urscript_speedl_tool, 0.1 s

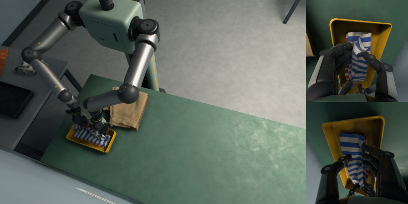R -605 1220 481, -12 94 -32, 32 34 88, 26, tips 0 -23 145, 23 21 147, 0 21 147, -23 21 147. L -462 1222 430, -11 94 -32, -32 -34 -88, 26, tips 0 23 145, 23 -21 147, 0 -21 146, -23 -21 147. Base. Camera 1280, -9 88 47, 100 10 0

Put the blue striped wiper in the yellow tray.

speedl(in_tool([0.000, 0.017, -0.043, -0.14, 0.02, -0.01]), a=5) # right
rq_move(186) # right
set_thumb([0.000, -0.042, -0.002]) # right
set_index([0.000, 0.034, 0.000]) # right
set_middle([0.000, 0.034, 0.000]) # right
set_ring([0.000, 0.034, 0.000]) # right
speedl(in_tool([0.000, -0.019, -0.038, 0.14, -0.02, 0.00]), a=5) # left
rq_move(186) # left
set_thumb([0.000, 0.042, -0.002]) # left
set_index([0.000, -0.034, 0.000]) # left
set_middle([0.000, -0.034, 0.000]) # left
set_ring([0.000, -0.034, 0.000]) # left
set_base([0.000, 0.000, 0.00])
